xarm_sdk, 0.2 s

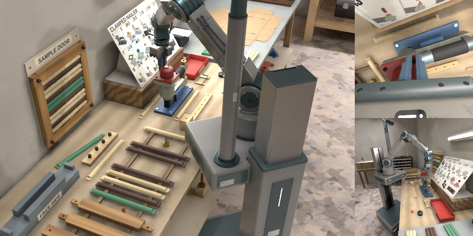R 542 196 190, 0 0 -100, 55 -83 0, 7. Base. Camera -1114 654 1179, 77 -24 -59, -31 -95 -1
arm.set_servo_cartesian([542.1, 196.4, 190.5, 179.9, -0.2, 33.7])
arm.set_gripper_position(54)
base.move(0.0, 0.0, 0.0)

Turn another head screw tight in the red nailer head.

arm.set_servo_cartesian([542.5, 194.4, 190.3, 179.9, -0.2, 6.2])
arm.set_gripper_position(0)
base.move(-0.1, 0.0, 0.0)
